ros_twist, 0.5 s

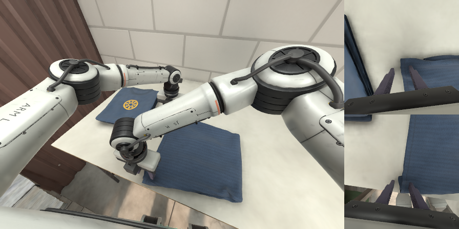R 283 133 26, 0 0 -100, -20 -98 0, 50. L 581 76 23, 0 0 -100, -20 -98 0, 51. Base. Head 8 46. Camera 150 11 501, 69 10 -72, 14 -99 0

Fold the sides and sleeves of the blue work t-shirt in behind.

right_twist: {linear: {x: 0.000, y: 0.000, z: -0.005}, angular: {x: 0.00, y: 0.00, z: 0.00}}
right_gripper: {position: 0.050}
left_twist: {linear: {x: 0.000, y: 0.000, z: -0.005}, angular: {x: 0.00, y: 0.00, z: 0.00}}
left_gripper: {position: 0.051}
cmd_vel: {linear: {x: 0.000, y: 0.000}, angular: {z: 0.000}}
head: {pan: 0.00, tilt: 0.00}
